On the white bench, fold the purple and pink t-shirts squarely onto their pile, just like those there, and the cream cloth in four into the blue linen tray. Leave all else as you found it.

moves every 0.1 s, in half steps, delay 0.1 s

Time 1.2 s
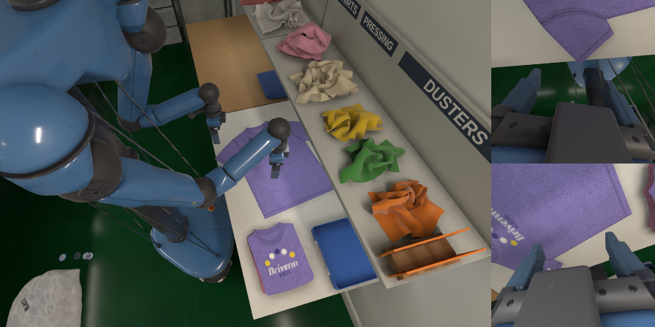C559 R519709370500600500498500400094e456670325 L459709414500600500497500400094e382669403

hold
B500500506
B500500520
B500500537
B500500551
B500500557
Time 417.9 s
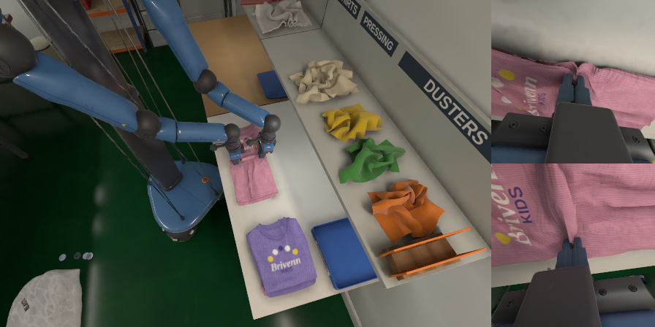C559 R477746398501600500524500403004e405655383 L508745406483599496524500403006e450663444

R500478500500500498500 L500480500
R500486500 L502486499
R500494500
hold
hold
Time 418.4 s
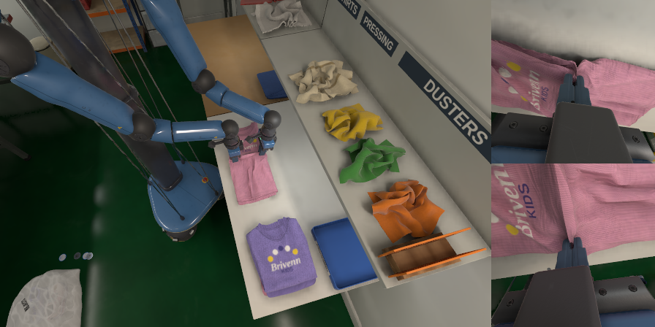C559 R477741398502600501524500403004e401657382 L508740406484599497524500403005e449663445

hold
hold
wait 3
R500498500
hold
hold
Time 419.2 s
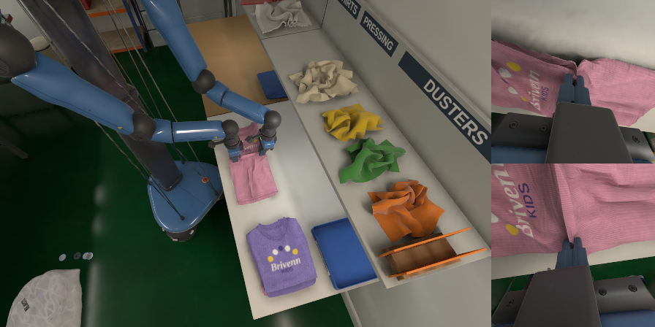C559 R477741398502600501524500403004e401657382 L508740406484599497524500403004e449663445

hold
R498500500500500498516
hold
hold
hold
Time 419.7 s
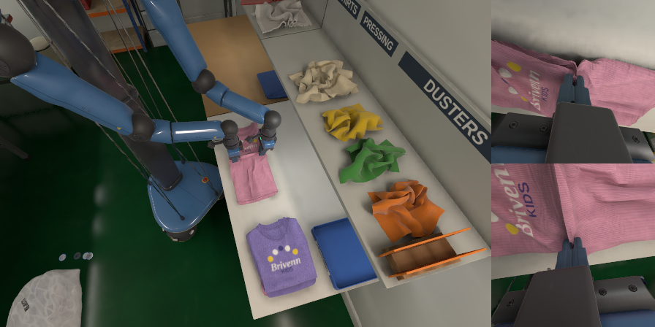C559 R477741398503600501524500403004e400658382 L508740406484599497524500403004e449663445

hold
hold
R498502501500500500518
R496508499
R492518498500500502506
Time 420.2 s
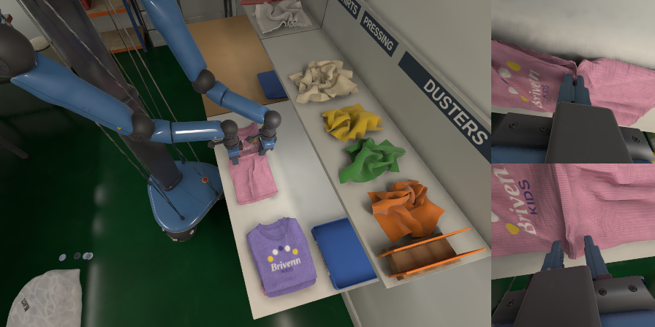C559 R476741398503600501524500403038e400658382 L508740406484599497524500403004e449663445

R490526498499500506500
R492530498
R494528499
R498520500
hold
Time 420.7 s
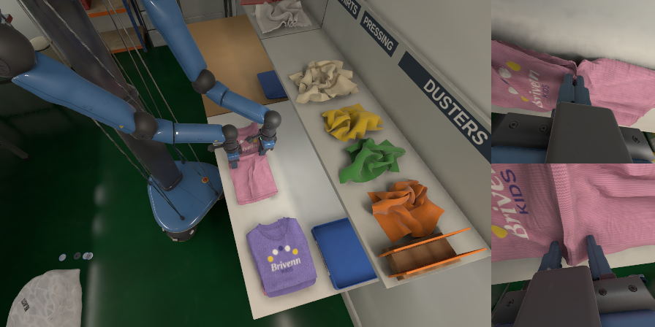C559 R475748398500600500524500403040e403656383 L508740406484599497524500403004e449663445

hold
hold
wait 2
R498502500
R498504500
R500504500
